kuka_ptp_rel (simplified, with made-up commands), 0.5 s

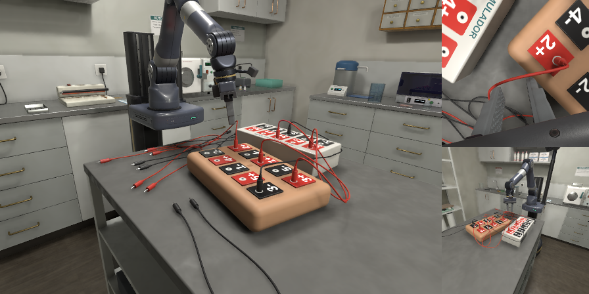R joints 10 43 75 9 57 -63, 589 -59 985, 12 12 -99, 75 -66 1, 31. Torso joints 549. Base. Camera 1148 -602 1170, -70 63 -34, 66 75 2

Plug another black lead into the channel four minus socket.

PTP_REL {A1 -5.30, A2 -1.42, A3 1.68, A4 -7.80, A5 3.41, A6 28.48}
